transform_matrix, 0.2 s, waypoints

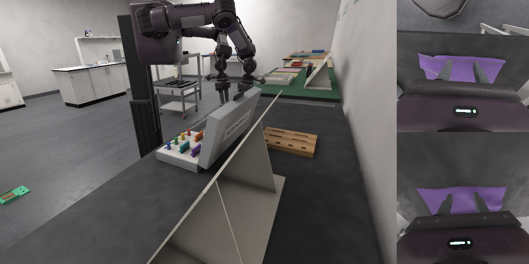R 483 24 51, -13 6 -99, -42 -91 0, 50. L 376 75 51, 13 -6 -99, 42 91 0, 50. Base. Camera 397 -1107 388, -15 90 -42, 99 14 -5
right matrix: 0.898 -0.422 -0.125 0.483 -0.418 -0.907 0.057 0.024 -0.138 0.001 -0.990 0.051; gripper: 0.050
left matrix: -0.899 0.420 0.128 0.376 0.416 0.908 -0.059 0.075 -0.141 0.000 -0.990 0.051; gripper: 0.050
base: 0.000 0.000 0.000

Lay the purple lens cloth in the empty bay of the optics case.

right matrix: 0.905 -0.409 -0.119 0.485 -0.405 -0.912 0.058 0.023 -0.132 -0.004 -0.991 0.030
left matrix: -0.903 0.412 0.125 0.379 0.409 0.911 -0.051 0.073 -0.134 0.005 -0.991 0.031
